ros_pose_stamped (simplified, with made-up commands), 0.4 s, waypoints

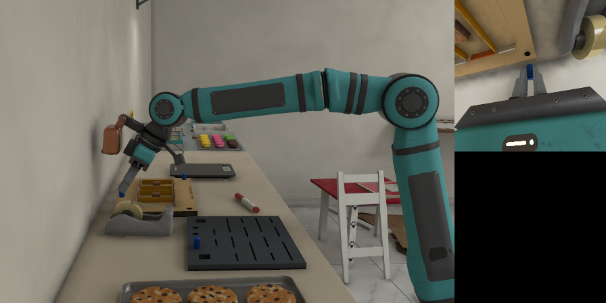R 744 -419 77, 47 -17 -86, 33 94 0, 12. Base. Camera 999 682 404, -43 -88 -20, -90 43 3
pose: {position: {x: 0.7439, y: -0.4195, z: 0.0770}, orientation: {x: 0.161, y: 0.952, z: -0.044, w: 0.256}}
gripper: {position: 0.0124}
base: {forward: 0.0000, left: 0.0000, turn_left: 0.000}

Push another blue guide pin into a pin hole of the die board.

pose: {position: {x: 0.7439, y: -0.4208, z: 0.0651}, orientation: {x: 0.161, y: 0.952, z: -0.045, w: 0.257}}
gripper: {position: 0.0004}
base: {forward: -0.0001, left: 0.0002, turn_left: 0.000}
